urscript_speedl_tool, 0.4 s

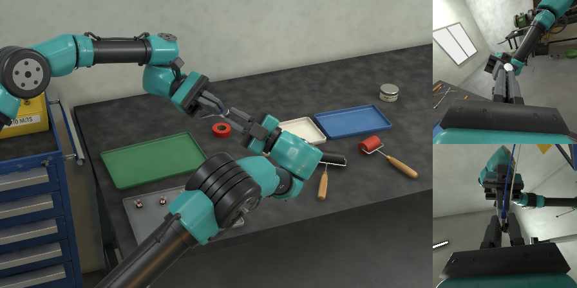R 49 934 1349, -85 -31 42, -50 72 -49, 17. L 9 919 1373, 75 1 -66, -57 52 -64, 4. Camera 1291, 1 60 80, 100 -1 0

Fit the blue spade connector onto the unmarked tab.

speedl(in_tool([0.000, 0.000, 0.000, 0.00, 0.00, 0.00]), a=5) # right
rq_move(255) # right
speedl(in_tool([0.010, -0.003, 0.022, -0.01, 0.00, 0.00]), a=5) # left
rq_move(254) # left
